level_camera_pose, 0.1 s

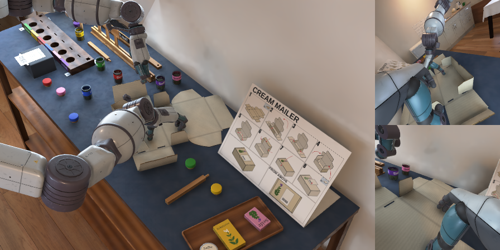R -95 1301 1257, -6 98 18, 88 -3 48, 102, tips 21 -4 153, 30 118 155, 7 118 153. L -190 1183 1436, 3 100 -7, -34 7 94, 31, tips 23 -22 136, 24 -94 138, 9 -54 93. Base. Camera 1324, 0 71 70, 100 0 0
R476825564494598518588497548102t500500500i500500500m500500500 L453796609503600493466507594031t500500500i500500500m500500500 B500500500

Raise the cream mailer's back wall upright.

R476830564494598519588496548100t500501500m500500501 L453796609503600493466507594049t502513512i501484513m498492526
